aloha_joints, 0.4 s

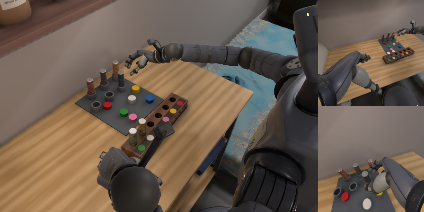R joints 51 46 -54 90 31 -47 101, 706 -239 138, 44 56 -70, 78 -62 0, 40, tips 15 19 124, 23 74 125, 7 74 125, -10 40 66, -21 39 60. L joints 2 73 44 132 110 -92 50, 334 285 363, -12 -50 -86, -99 10 8, 96, tips 15 12 123, 21 -106 124, 4 -106 125, -13 -107 122, -28 -104 102. Torso joints 689. Base. Camera 144 569 907, 32 -63 -71, -87 -50 5
[0.036, 1.280, 0.763, 2.312, 1.913, -1.600, 0.870, 1.00, 0.015, 0.012, 0.123, 0.021, -0.106, 0.124, 0.004, -0.106, 0.125, -0.013, -0.107, 0.122, -0.028, -0.104, 0.102, 0.891, 0.804, -0.949, 1.563, 0.544, -0.824, 1.755, 0.42, 0.015, 0.019, 0.124, 0.023, 0.074, 0.125, 0.007, 0.074, 0.125, -0.010, 0.040, 0.066, -0.021, 0.039, 0.060, 0.689, 0.000, 0.000, 0.000]

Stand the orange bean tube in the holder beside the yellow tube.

[0.036, 1.279, 0.763, 2.312, 1.913, -1.600, 0.870, 1.00, 0.015, 0.012, 0.123, 0.021, -0.106, 0.124, 0.004, -0.106, 0.125, -0.013, -0.107, 0.122, -0.028, -0.104, 0.102, 0.988, 0.642, -0.945, 1.157, 0.548, -0.716, 1.666, 0.41, 0.015, 0.020, 0.124, 0.023, 0.075, 0.125, 0.007, 0.074, 0.125, -0.010, 0.040, 0.066, -0.021, 0.039, 0.060, 0.689, 0.000, 0.000, 0.000]
